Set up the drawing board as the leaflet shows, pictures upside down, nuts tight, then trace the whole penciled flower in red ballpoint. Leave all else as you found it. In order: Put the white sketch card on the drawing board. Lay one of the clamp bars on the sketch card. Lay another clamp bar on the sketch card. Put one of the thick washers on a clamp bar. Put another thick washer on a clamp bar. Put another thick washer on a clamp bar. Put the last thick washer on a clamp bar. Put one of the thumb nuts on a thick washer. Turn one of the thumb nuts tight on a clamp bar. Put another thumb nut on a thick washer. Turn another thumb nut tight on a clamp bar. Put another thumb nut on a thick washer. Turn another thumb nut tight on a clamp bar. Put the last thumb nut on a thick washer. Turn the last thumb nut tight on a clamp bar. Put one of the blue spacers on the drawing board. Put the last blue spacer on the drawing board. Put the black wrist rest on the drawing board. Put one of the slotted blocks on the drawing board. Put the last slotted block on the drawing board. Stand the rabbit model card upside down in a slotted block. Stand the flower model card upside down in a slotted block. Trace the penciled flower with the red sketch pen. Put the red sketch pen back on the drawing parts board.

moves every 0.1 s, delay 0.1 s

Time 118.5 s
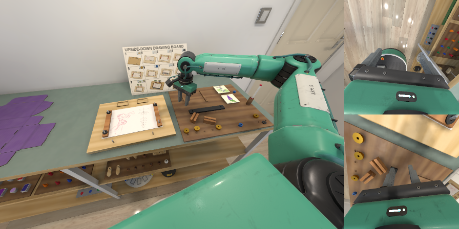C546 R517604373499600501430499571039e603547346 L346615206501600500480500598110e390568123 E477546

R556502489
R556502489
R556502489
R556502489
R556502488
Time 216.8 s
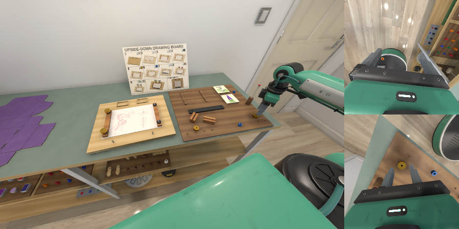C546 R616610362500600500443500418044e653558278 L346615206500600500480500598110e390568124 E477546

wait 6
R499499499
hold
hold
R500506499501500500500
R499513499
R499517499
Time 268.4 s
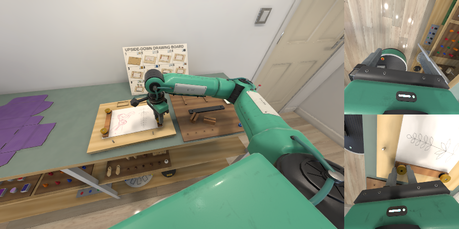C546 R483611347500600501439500580028e573575357 L346615206501600500480500598110e390568124 E477546

hold
R502500500500499500510
R502500500500499500508
hold
hold
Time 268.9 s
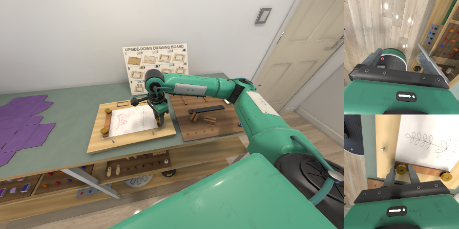C546 R483611347500600500441500581036e573575357 L346615206500600500480500598110e390568124 E477546

R500499500501497500500
R500499500500484500500
R501499499500469500500
R502499499500455500500
R501499500500445500500
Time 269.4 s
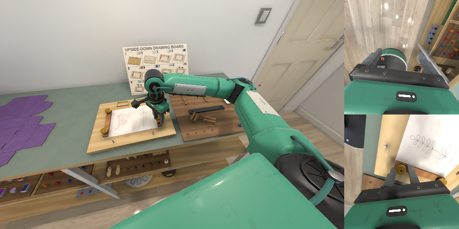C546 R483611348500600501424500565036e573574357 L346615206501600500480500598110e390568123 E477546

R501499500500442500500
R501500499500441500500e501493501
R501500499500441500500
R501499500500441500500
R501499500500441500500
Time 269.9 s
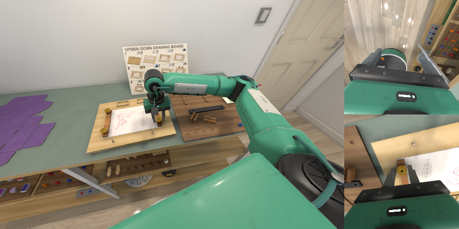C546 R483611347500600501403501477036e573572357 L346615206500600500480500598110e390568123 E477546

R501499499500441500500
R501499499500441500500
R501499499500441500500
R501500500500441500500
R501500500500441500500
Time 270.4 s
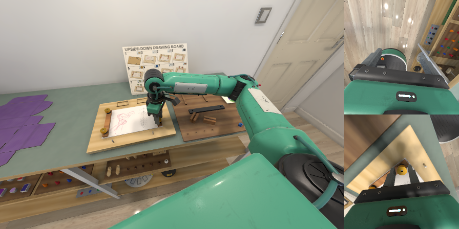C546 R482611347500600501486501401036e573571357 L346615206500600500480500598110e390568124 E477546

R501499500500441500500
R501499499500440500500e500496500
R501499499500441500500
R501499499500441500500
R501500499500441500500
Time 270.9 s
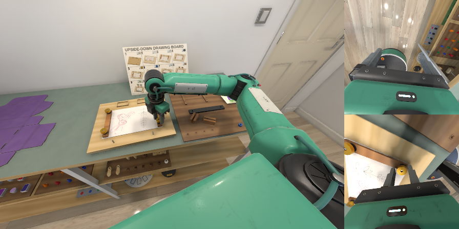C546 R482611347499600501581501442036e574570357 L346616206500600500480500598110e390568124 E477546

R501499500500440499500
R501499500500441499500
R501499499500441500500
R501500499500441500500e499497500
R501499500500442500500
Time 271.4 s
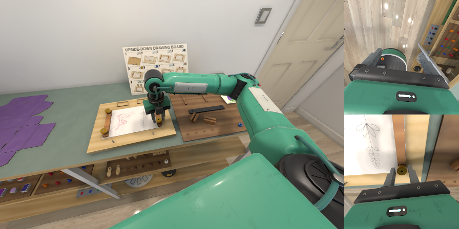C546 R482611347499600501589500545036e574569357 L346616206501600500480500598110e390568123 E477546

R501499500500449500500
R501500499500460500465
R501500499500477500500
R501499500500491500500
hold
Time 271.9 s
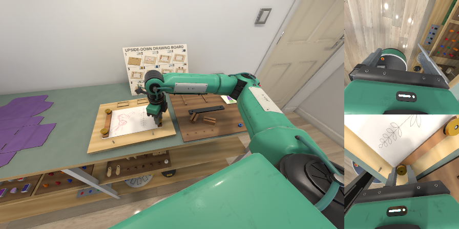C546 R482612347500600501530500596028e574569357 L346616206500600500480500598110e390568123 E477546

R501499500500503500500
R501499499500516500500
R501499499500532500500
R501499499500546500500
R501499499500554500500e499500500
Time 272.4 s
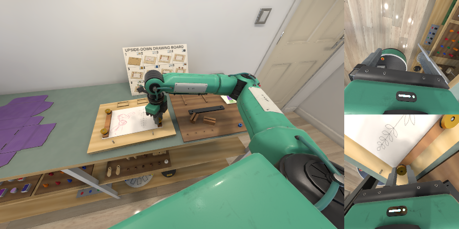C546 R482612347500600500549500587028e574569357 L346616206500600500480500598110e390568123 E477546

R501499499500558500500
R501499499500559500500
R501499499500559500500
R501499499500559501500
R501499499500560501500e500500500
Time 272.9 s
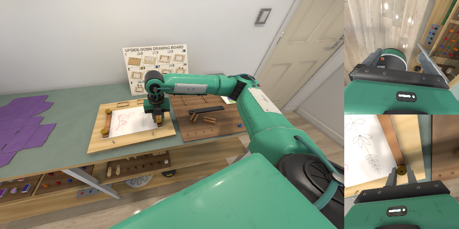C546 R482612347500600501599500512028e573570357 L346616206500600500480500598110e390568123 E477546

R501499499500560500500
R500499499500559500500
R500499499501559501500
R500499500501559501500
R500499500500559501500
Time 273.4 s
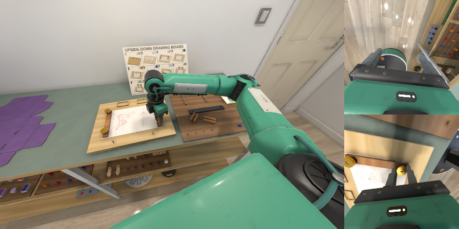C546 R482612347500600501547501412028e573571357 L346616206500600500480500598110e390568123 E477546

R500499500501560501500
R500499500501560501500e498501500
R500499500501559501500
R500499500501559501500
R500499500501559501500
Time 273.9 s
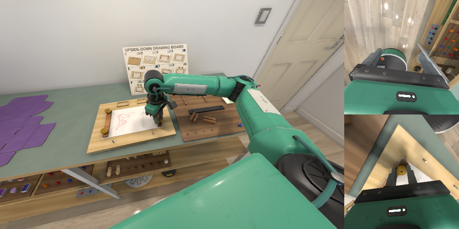C546 R482612347500600501444501417028e573572357 L346616206500600500480500598110e390568124 E477546

R500499500500560500500e498502500
R501499500500560500500
R501500500501559500500
R501500500501559500500
R501500500501558500500
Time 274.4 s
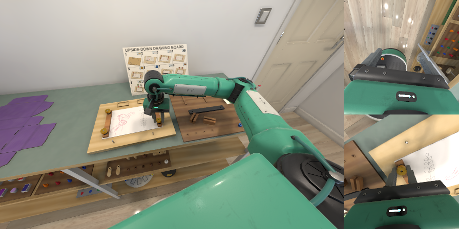C546 R482612347500600501400500501028e573574357 L346616206500600500480500598110e390568124 E477546

R501499500500551501500e500501500
R501499500500540501500
R501499500500524500500
hold
hold
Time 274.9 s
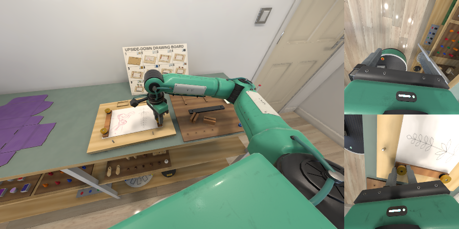C546 R482611347500600500440500580028e572575357 L346615206501600500480500598110e390568124 E477546

hold
R501499500501500500510
R501499500500500500508
hold
hold
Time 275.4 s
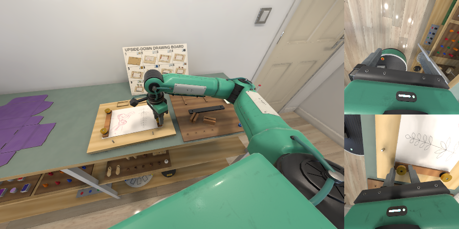C546 R482611347500600501441500581038e572575357 L346616206500600500480500598110e390568124 E477546

R501500499501491500500
R501500499501476500500
R501499500500461500500
R502499500499450500500
R502499500500443500500
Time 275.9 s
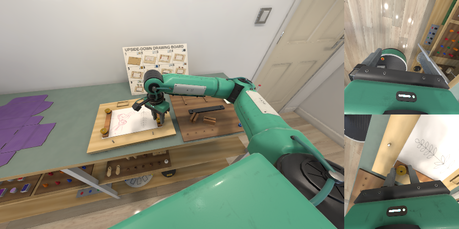C546 R482611347501600501413500550036e572574357 L346616206500600500480500598110e390568124 E477546

R501500499500441500500
R501500499500441500500
R501499500500441500500
R501499500500441500500
R501499500500441500500e502493501
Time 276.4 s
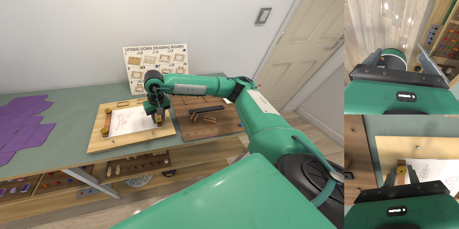C546 R482612347500600501415501447036e573573357 L346616206500600500480500598110e390568123 E477546

R501499500500441500500
R501499499500441500500
R501499499500441500500
R501499500500441500500
R501499500500441500500
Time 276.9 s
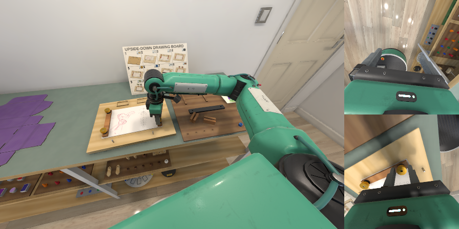C546 R482611347500600502508502400036e573570357 L346615206501600500480500598110e390568124 E477546

R501499499500441500500
R501499499500440500500
R501500500500441499500
R502500500500441499500e500496500
R501499499500441500500
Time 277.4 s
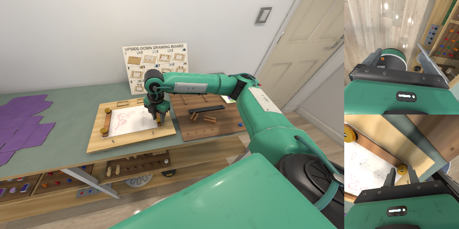C546 R482611347500600501592501461036e573570357 L346615206500600500480500598110e390568124 E477546

R501499499500441500500
R501500499500441500500
R501499500500440499500
R502499500500440499500
R501500500500446500500
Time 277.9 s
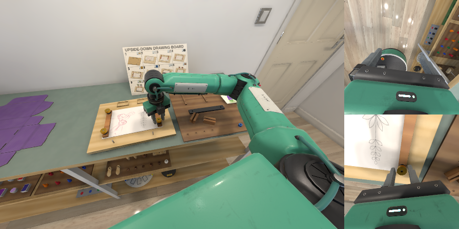C546 R482612347500600501577500564036e574569357 L346616206500600500480500598110e390568123 E477546

R501500500500454500500
R501499499500468500465
R501499499500485500500
R501499499500496500500
hold
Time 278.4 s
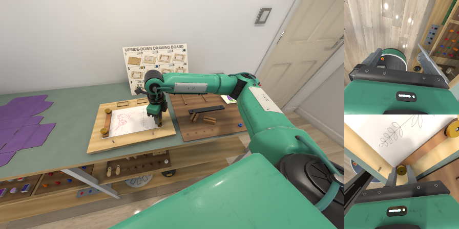C546 R482612347500600501528499596027e574569357 L346616206500600500480500598110e390568123 E477546

R501499500500509500500
R501499500500524500500
R501499499500539500500e499499500
R501499499500550500500
R501499499500557500500
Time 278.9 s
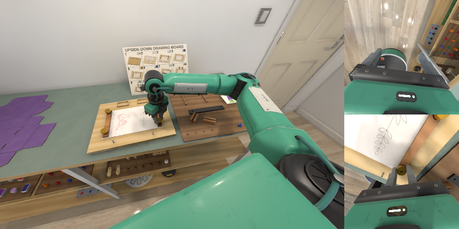C546 R482612347500600501564500577027e573569357 L346616206500600500480500598110e390568123 E477546

R501499499500559501500
R501499499500559501500
R501499499500559501500e499500500
R501499499500559501500
R501499499500560501500
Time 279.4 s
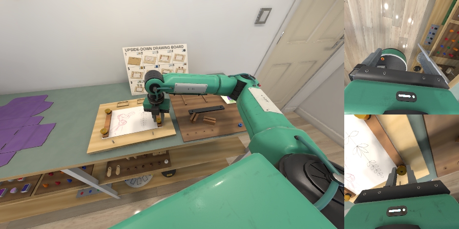C546 R482612347500600501598500479027e573569357 L346616206500600500480500598110e390568123 E477546

R500499499501559501500
R500499499501559501500
R500499500500559501500
R500499500500559501500
R500499500501559501500e499501500
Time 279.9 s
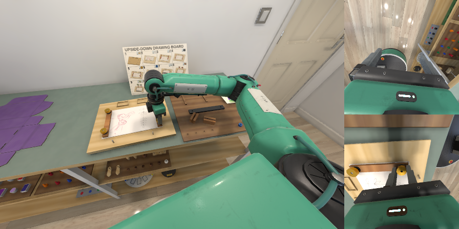C546 R482612347500600501527501404027e573571357 L346615206500600500480500598110e390568123 E477546

R500499500501559501500
R500499500501560501500
R500499500501560501500
R500499500501560500500e499500501
R500499500500559500500
